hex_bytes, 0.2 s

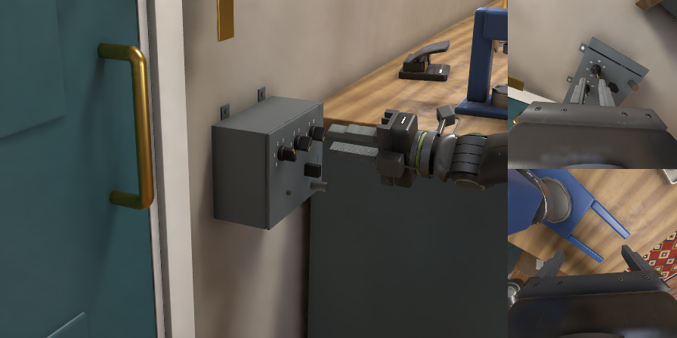R 578 252 1237, 1 100 0, 96 -1 29, 110. L 128 343 1069, -88 -1 47, 17 93 34, 24. Camera 365, 0 34 94, 100 1 0

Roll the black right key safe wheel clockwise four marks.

80080080080080080000088584186F7FF8024A1C83
